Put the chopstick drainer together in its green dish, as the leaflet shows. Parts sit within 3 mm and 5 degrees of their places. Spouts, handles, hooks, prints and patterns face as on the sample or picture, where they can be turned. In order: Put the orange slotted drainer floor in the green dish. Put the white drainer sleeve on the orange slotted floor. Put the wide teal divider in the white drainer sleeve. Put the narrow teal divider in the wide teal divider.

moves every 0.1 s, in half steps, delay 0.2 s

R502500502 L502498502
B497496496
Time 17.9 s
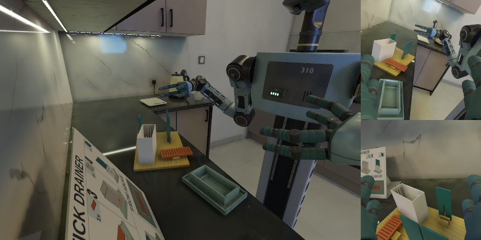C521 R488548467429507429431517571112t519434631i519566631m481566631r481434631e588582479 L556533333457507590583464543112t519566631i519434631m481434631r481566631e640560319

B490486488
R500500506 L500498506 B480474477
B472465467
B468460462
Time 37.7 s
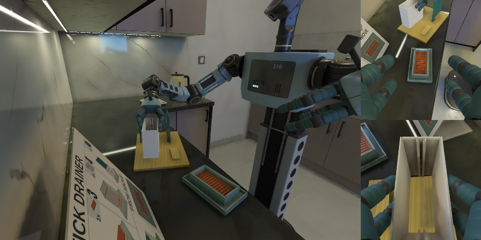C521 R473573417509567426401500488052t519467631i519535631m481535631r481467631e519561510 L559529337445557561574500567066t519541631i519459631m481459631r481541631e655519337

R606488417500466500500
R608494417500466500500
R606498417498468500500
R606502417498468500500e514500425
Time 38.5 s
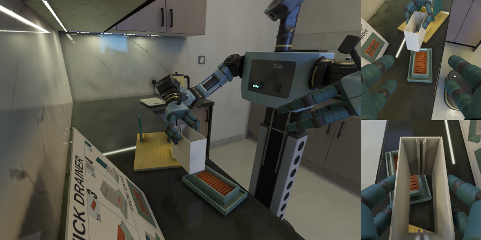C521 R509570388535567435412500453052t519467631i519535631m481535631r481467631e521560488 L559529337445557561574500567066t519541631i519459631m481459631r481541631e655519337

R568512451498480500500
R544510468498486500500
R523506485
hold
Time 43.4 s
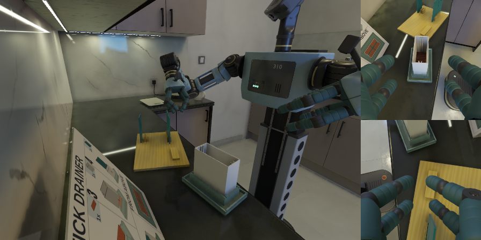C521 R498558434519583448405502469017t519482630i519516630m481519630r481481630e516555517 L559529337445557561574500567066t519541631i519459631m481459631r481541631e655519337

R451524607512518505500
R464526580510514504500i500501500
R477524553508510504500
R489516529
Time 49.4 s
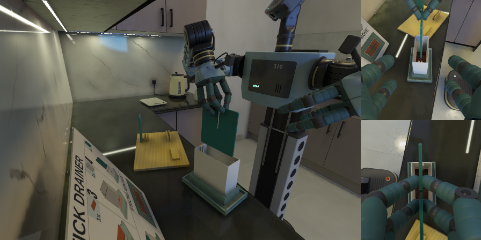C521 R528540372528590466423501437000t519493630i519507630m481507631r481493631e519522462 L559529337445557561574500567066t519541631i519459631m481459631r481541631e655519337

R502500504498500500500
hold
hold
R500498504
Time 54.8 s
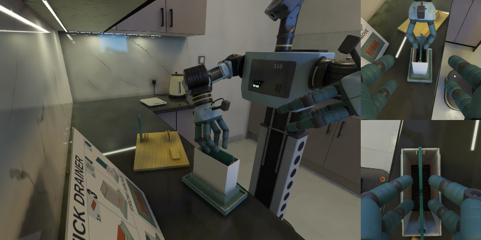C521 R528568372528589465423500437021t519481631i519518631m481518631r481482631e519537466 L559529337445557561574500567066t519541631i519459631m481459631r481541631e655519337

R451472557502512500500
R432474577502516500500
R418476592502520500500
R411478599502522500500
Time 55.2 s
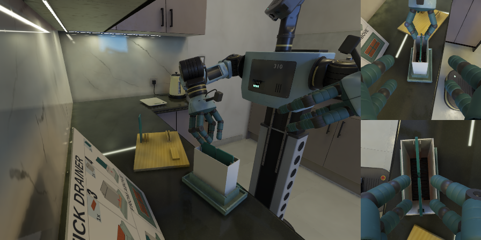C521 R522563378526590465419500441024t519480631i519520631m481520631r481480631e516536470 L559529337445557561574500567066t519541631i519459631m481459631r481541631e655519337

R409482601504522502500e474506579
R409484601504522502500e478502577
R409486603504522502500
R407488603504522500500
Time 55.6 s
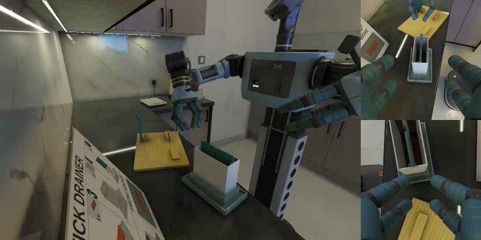C521 R507560394521590462413500451024t519480631i519520631m481520631r481480631e510536484 L559529337445557561574500567066t519541631i519459631m481459631r481541631e655519337

R407490603504520500500
R407492603504522500500
R407494603504522502500
R407496603504522502500
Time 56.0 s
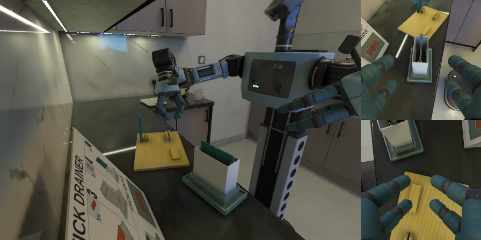C521 R491558411516591462407501463024t519480631i519520631m481520631r481480631e507536498 L559529337445557561574500567066t519541631i519459631m481459631r481541631e655519337

R407496603504522502500
R407498603504522502500
R407504601504522502500
R409508599502522502500
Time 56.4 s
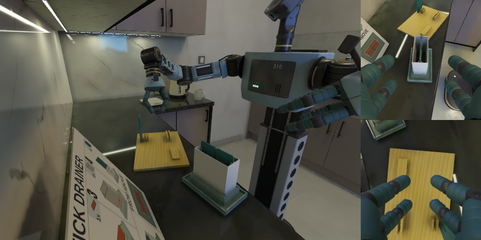C521 R475557428511592462403501475024t519480631i519520631m481520631r481480631e507534509 L559529337445557561574500567066t519541631i519459631m481459631r481541631e655519337

R416518592502520502500
R426524584502518502500
R445526563502514502500
R464524542502510502500
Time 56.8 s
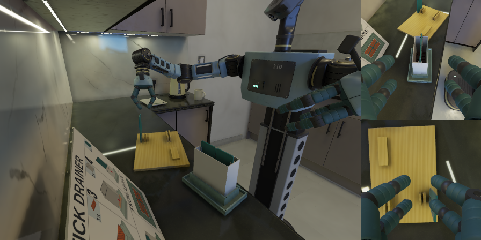C521 R460559444506592462401501487024t519480631i519520631m481520631r481480631e507532517 L559529337445557561574500567066t519541631i519459631m481459631r481541631e655519337

R481516523502506502500
hold
hold
hold
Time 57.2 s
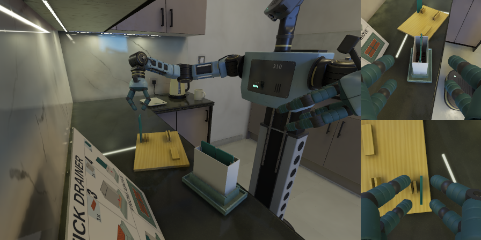C521 R453563451503593462400501493024t519480631i519520631m481520631r481480631e508532519 L559529337445557561574500567066t519541631i519459631m481459631r481541631e655519337

hold
hold
hold
R504500500
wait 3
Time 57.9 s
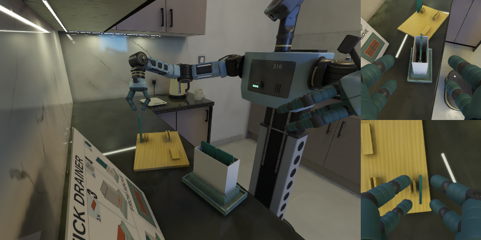C521 R453563451503593463400500493024t519480631i519520631m481520631r481480631e508532519 L559529337445557561574500567066t519541631i519459631m481459631r481541631e655519337

R504504502t500505500i500496500m500496500r500504500
R502512502t500505498i500493498m500492498r500508497
R502526502t500504500i500497500m500496500r500504500
R502536502t500506498i500492498m500492497r500509497
R502544502t500511496i500484494m500483493r500517493
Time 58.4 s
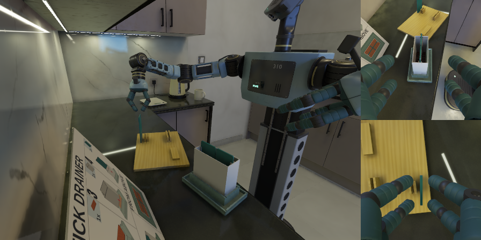C521 R453565451503593463400500493016t519484630i519516630m481515630r481485630e508533520 L559529337445557561574500567066t519541631i519459631m481459631r481541631e655519337

R502544502t500502499i500497499m500496499r500504499
R502536502t500496502i500505503m500506503r500493503
R502534502t500498503i500503504m500508504r500492504
hold
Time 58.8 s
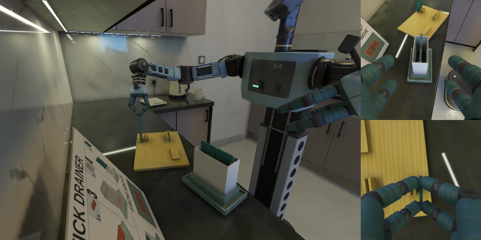C521 R454570451503593462400500493001t519490628i519507628m481508627r481493627e509535520 L560529337445557561574500567066t519541631i519459631m481459631r481541631e655519337

Rt500503501i500497501
Rt500504500i500495500
Rt500505500i500495500
Rt500505500i500495500
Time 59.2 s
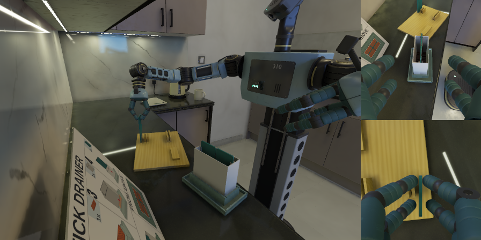C521 R453575451503593463400501493004t519489631i519509631m481514631r481486631e509536521 L559530337445557561574500567066t519541631i519459631m481459631r481541631e655519337

Rt500507497i500489495m500488496r500512496
Rt500514492i500477486m500477489r500523489
Rt500519487i500469478m500470482r500530482
Rt500519488m500477485r500523485
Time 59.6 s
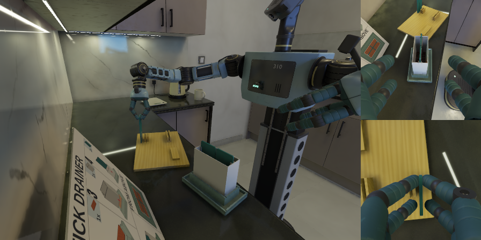C521 R453574451503593463400500493000t519492631i519508632m481510630r481490630e509536521 L559529337445557561574500567066t519541631i519459631m481459631r481541631e655519337

Ri500471480m500478486r500522486
Ri500472481m500478487
Rt500518490r500522487
hold
hold
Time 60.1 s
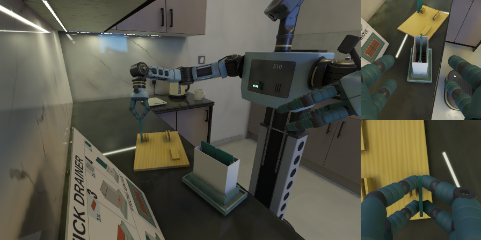C521 R453574451503593463400500493000t519492630i519506631m481507629r481493629e509536521 L559529337445557561574500567066t519541631i519459631m481459631r481541631e655519337

R502486502
R502472502
R504454502500502500500
R506442500
R516438495500506500500
R530438491500512500500
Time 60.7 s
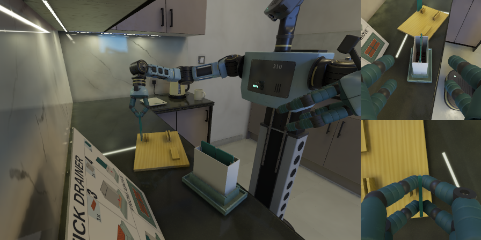C521 R453571451503593463400500493000t519492630i519506631m481507629r481493629e509535521 L559529337445557561574500567066t519541631i519459631m481459631r481541631e655519337

R551432479500518500500
R573424470500524500500i500471480
R592422459500528500500
R606430451500530500500
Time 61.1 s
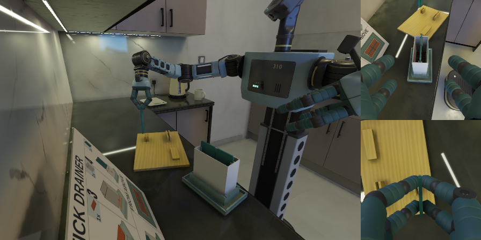C521 R457560449500593463400500499000t519492630i519506631m481507629r481493629e509532522 L559529337445557561574500567066t519541631i519459631m481459631r481541631e655519337

R611438444500530498500
R613446438498530498500
R613452434498530498500
R613454428498528498500e485494433
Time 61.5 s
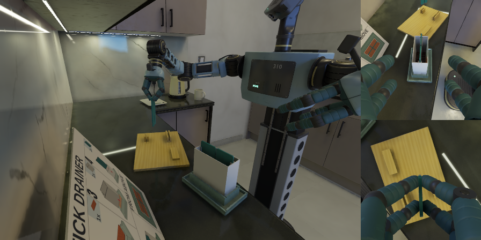C521 R473548441493593464401499516000t519492630i519506631m481507629r481493629e508530523 L559529337445557561574500567066t519541631i519459631m481459631r481541631e655519337

R610458422500528498500e484486419
R606462417500530498500e486468413
R604466411500530500500e490450410
R598468407498530500500e495440402
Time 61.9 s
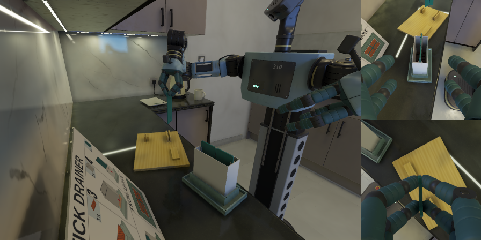C521 R492540429487593465406500533000t519492630i519506631m481507629r481493629e506528513 L559529337445557561574500567066t519541631i519459631m481459631r481541631e655519337

R593470401498530500500e507432392
R585474396498530498500e516436387
R579478390498530498500e530442376
R572482386498530500500
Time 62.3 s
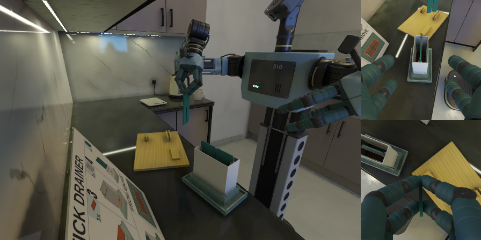C521 R508535412481593468413499549000t519492630i519506631m481507629r481493629e505519497 L559529337445557561574500567066t519541631i519459631m481459631r481541631e655519337

R566486381498530500500
R560492379498530500500
R550504385498528500500
R543514398498526500500
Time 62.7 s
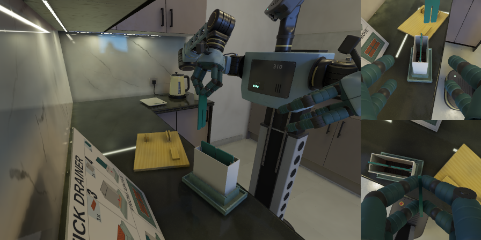C521 R521532393476593472423499564000t519492630i519506631m481507629r481493629e511510475 L559529337445557561574500567066t519541631i519459631m481459631r481541631e655519337

R530518422498520500500
R518518449496514500500
R507512476
R502506492
